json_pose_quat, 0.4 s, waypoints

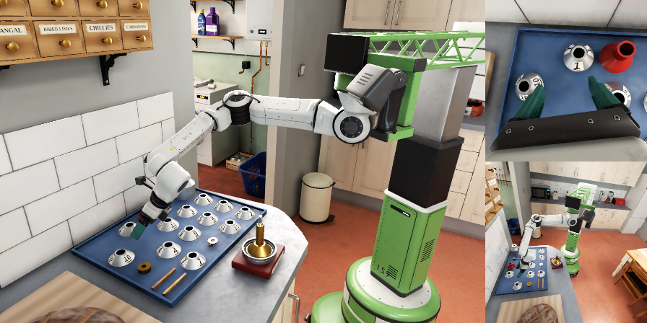R 935 -255 64, 39 -38 -84, -70 -71 0, 83. Base. Camera 1120 692 689, -46 -79 -40, -87 50 1
{"arm": {"position": [0.935, -0.255, 0.064], "rotation": [0.109, 0.888, -0.363, 0.262], "gripper": 0.083}, "base": [0.000, 0.000, 0.000]}

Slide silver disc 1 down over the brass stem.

{"arm": {"position": [0.966, -0.333, 0.073], "rotation": [0.045, 0.948, -0.147, 0.279]}}
